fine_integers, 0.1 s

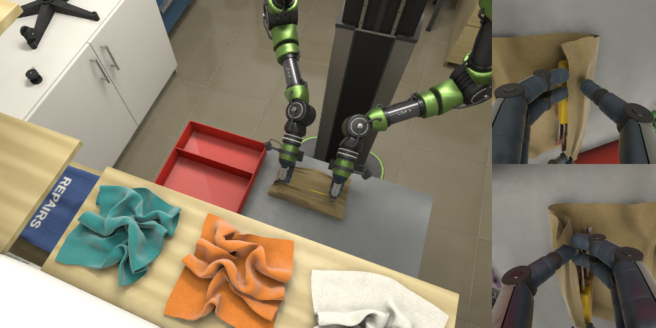R 366 -142 62, 37 0 -93, -93 1 -37, 0, tips 0 -7 144, 12 5 145, -12 5 146. L 366 28 67, 37 0 -93, 93 -1 37, 12, tips 0 15 145, 12 -14 146, -12 -14 146. Base. Camera 891 22 1183, -42 -24 -88, -37 93 -8
36603,-14200,6176,-20032,20215,-3892,0,0,-657,14361,1152,530,14543,-1151,529,14551,36562,2791,6723,20232,20056,3809,1190,0,1522,14531,1152,-1389,14628,-1152,-1367,14633,0,0,0

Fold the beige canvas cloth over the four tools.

36588,-14210,6177,-20030,20214,-3889,0,0,-170,14156,1151,169,14410,-1152,210,14398,36918,2842,6890,20223,20042,3876,1948,0,2033,14535,1151,-1943,14627,-1151,-1920,14632,13,4,0
